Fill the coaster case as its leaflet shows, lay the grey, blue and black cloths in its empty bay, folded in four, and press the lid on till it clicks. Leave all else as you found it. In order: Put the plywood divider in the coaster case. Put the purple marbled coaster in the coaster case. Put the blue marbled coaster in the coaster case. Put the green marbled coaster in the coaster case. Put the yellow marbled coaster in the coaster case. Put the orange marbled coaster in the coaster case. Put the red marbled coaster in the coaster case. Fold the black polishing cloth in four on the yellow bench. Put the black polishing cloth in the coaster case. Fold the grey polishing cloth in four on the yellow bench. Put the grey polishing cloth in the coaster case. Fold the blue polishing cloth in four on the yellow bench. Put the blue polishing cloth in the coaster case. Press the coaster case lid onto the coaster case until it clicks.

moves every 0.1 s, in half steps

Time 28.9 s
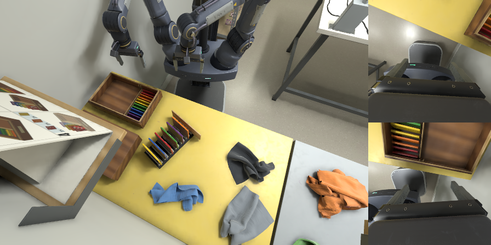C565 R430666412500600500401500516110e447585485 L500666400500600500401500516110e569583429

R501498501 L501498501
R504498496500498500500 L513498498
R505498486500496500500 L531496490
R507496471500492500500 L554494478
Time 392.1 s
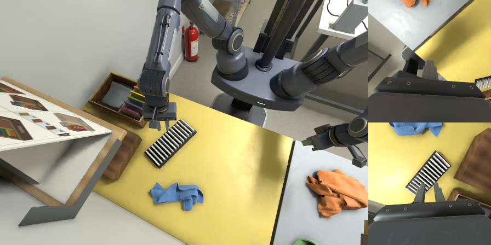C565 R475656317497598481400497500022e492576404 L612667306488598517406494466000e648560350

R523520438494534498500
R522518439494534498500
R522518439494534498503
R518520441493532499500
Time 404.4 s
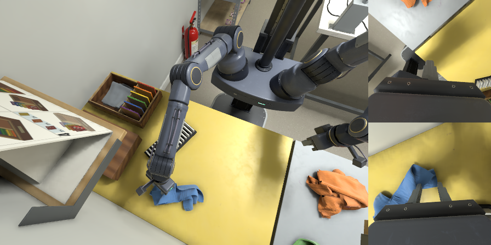C565 R466697267480595476425501566041e498620354 L613667306488598517406494466000e648560351

R500504500
hold
R499504501500500500494
hold
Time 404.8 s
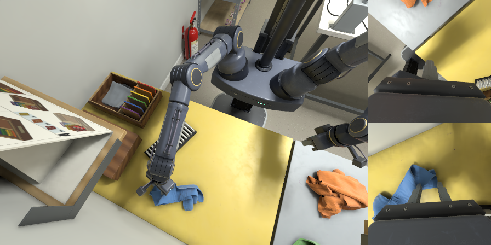C565 R465698267480595476425501566041e499621353 L613667306488598517406494466000e648560351

R500500503
hold
hold
R501500501
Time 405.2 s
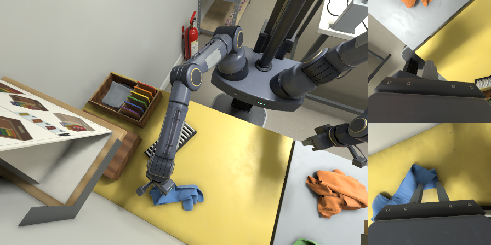C565 R465698267480595476425501566035e498621353 L613667306488598517406494466000e648560350

R500502500500500500494
hold
R500502503500500500492
hold
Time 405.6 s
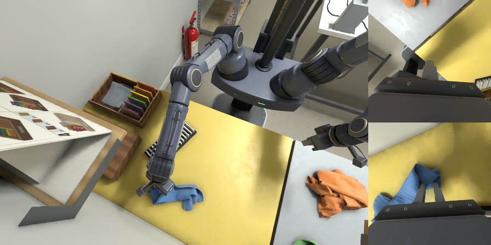C565 R465698266480595476425501566021e499621353 L613667306488598517406494466000e648560350

hold
R500504503
R500504503501500501494
hold
R499504504
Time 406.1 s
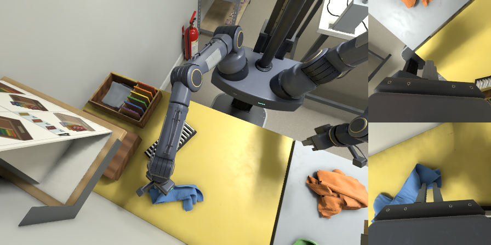C565 R465698266480595476425501566015e499621353 L613667306488598517406494466000e648560350

hold
R499504504500500500495
hold
hold
hold
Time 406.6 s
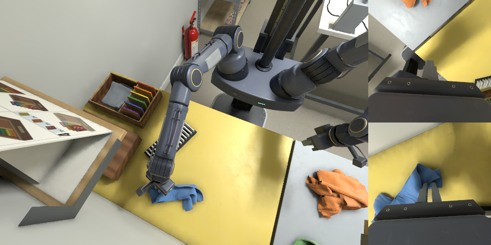C565 R465698266480595476425501566010e499621353 L613667306488598517406494466000e648560350

R500506503501500501495
R500504503501500501495
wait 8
R499506504
hold
R500504506
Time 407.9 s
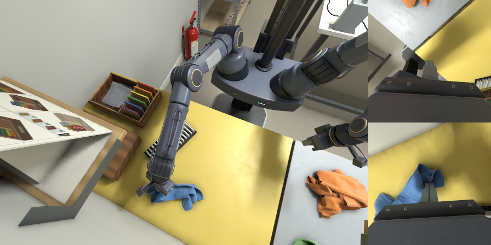C565 R465698266480595476425501566000e499621353 L613667306488598517406494466000e648560350

hold
hold
R500506503
hold
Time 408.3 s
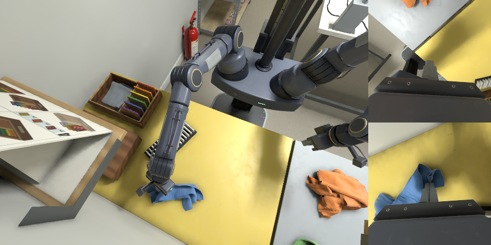C565 R465698266480595476425501566000e499621353 L613667306488598517406494466000e648560350

R502504504
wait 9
R499506504
hold
R500504506
hold
R500504503
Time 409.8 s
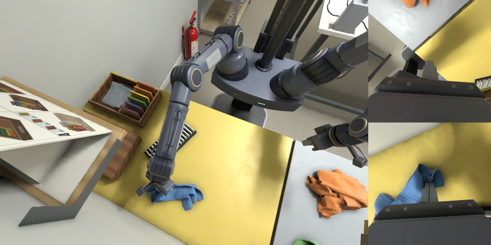C565 R465698266480595476425501566000e499621353 L613667306488598517406494466000e648560350

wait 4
R500506503
hold
hold
R500504506
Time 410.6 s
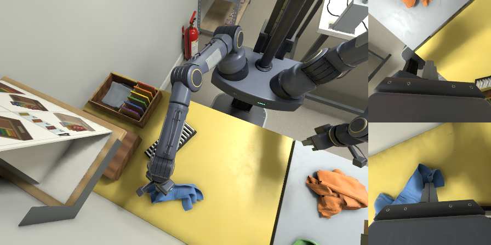C565 R465698266480595476425501566000e499621353 L613667306488598517406494466000e648560350

hold
R500504503
hold
hold
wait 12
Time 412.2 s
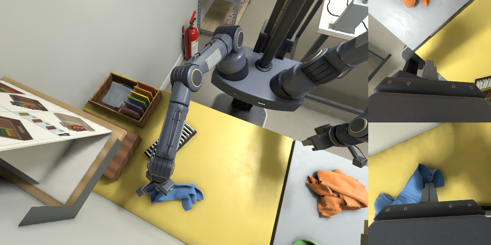C565 R465698266480595476425500566000e499621353 L613667306488598517406494466000e648560350

R502490504500500500508
R503480508501500499517
R508464512
R515452516501500501528
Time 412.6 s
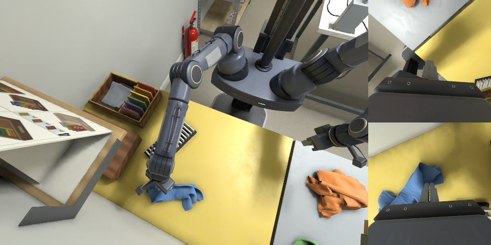C565 R466694268480595477425501566010e498618354 L612667306488598517406494466000e648560350

R519446514
R521448513500500500517
R516458512
R512466511
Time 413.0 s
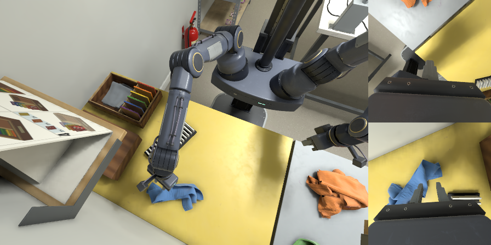C565 R470685270480595477425500566034e499608357 L613667306488598517406494466000e648560350

R507484507
hold
hold
R500498503
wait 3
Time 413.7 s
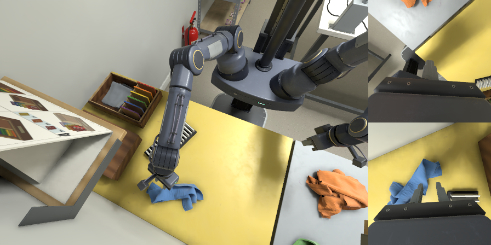C565 R471683271480595477425500566034e499607358 L613667306488598517406494466000e648560350

R505494507499494501500 L490498496501496501500
R508488512495488503500 L480498490503494503510
R513480522490480505500 L468498482504492504507
R517476529488474505500 L460496478505488507508
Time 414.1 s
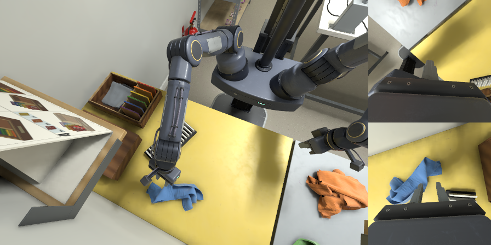C565 R472680273480594471418501558034e498601362 L608667303485597519408493462002e646561348

R522472530488472505500 L455496476505486507500
R522472530488470505500 L453494475505486507500
R522474530488470505500 L454496473505488507500
R520474531486470507500 L454496473506488508505
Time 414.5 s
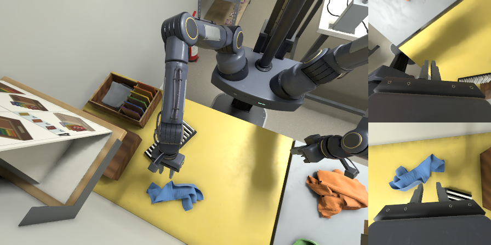C565 R476676278484590460409502542034e495591373 L599666298480596520412491454006e640563342

R522472530486470507500 L456496474506488508500
R522472530488472505500 L456494474506486508503
R522472530488472505500 L455494476505486507500
R523472531486470507500 L453496475505486507500
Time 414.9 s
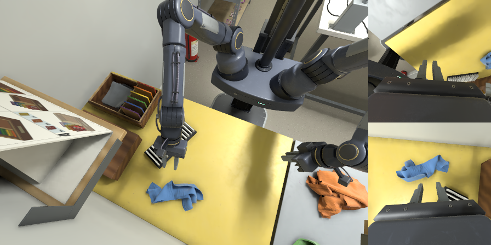C565 R481670285490584447402500519034e492585385 L589665292472593522418489444014e635565337

R523474531486470507500 L454496473506488508500
R523474531489472506500 L456496472507488507505
R522474530489472506500 L454496473507486507500
R523474531488470505500 L455496476505486507500
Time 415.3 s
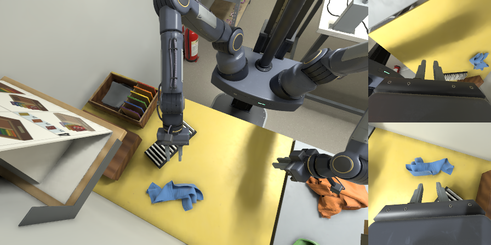C565 R485664291498579439400496498034e489582395 L579665286465591524424488436019e630569331

R526480528486472498500 L456494474505486507500
R530486524485474492500 L456496474505488507503
R534490519484474488500 L455502476506488508500
R534490519485474487500 L455508479503490508500
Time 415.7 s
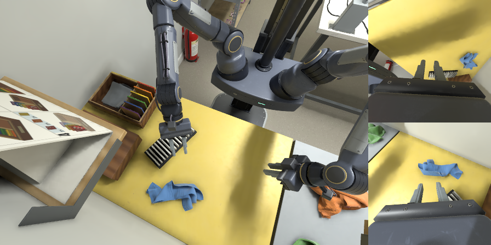C565 R491662295512573433402499482034e481586406 L571664281460588525429487430022e626573327

R535490521485474487500 L453512480503490508500
R534490519484474488500 L455516482503492508500
R535490521482474487500 L455518482503492508500
R535490521484474485500e453584536 L455516482503492508500
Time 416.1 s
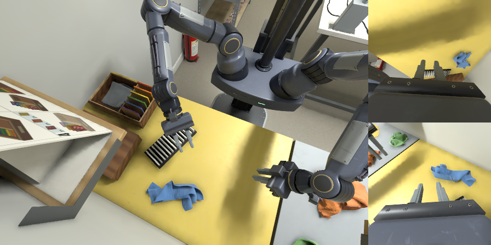C565 R498660300533562429408506462034e472598415 L560668276453585524435486425022e621578322

R535488521485474487500e458586532 L455516482503492508500
R534488522485474487500e466582526 L455516482503492508500
R534488522484474488500e473578521 L456516483503492508500
R535490523484474488500e476582519 L455516482503490508500
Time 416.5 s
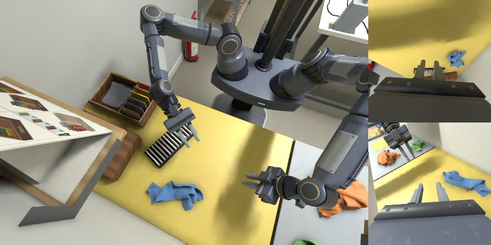C565 R505658304551550430417508445034e464615421 L550672272447581524440484421022e617584317

R535490523484474488500e481582510 L456516480503490508500
R535490523485474487500 L456516480503492508500
R534488522485474487500 L455516482503492508500
R534486525484474485500 L455514482503492508500
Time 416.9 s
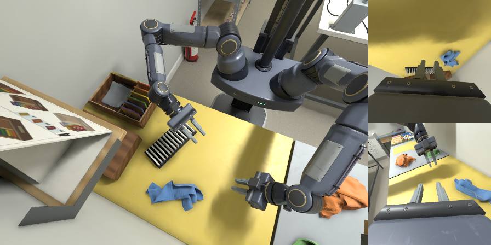C565 R511656309567538436429508430034e461630424 L540675268441578523446484417022e612590313

R534488525482474487500 L455514482503492508500
R533488523484474488500 L455516482503492508500
R533488523484474488500 L455516482503490508500
R533488526485474487500 L456516480503490508500
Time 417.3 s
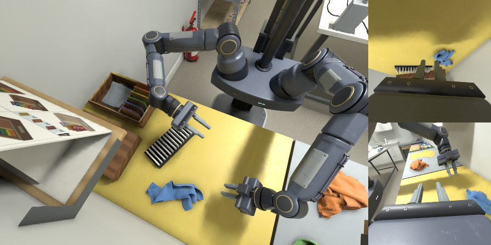C565 R518654314581523447444505417034e461643423 L531679264436574521452483414022e608598310

R533490526485474487500 L456514480502492507500
R531490525485476490500 L459514483502492507500
R527490521487478491500 L465512485502494507500
R519492517491484492500 L477508490503494505500
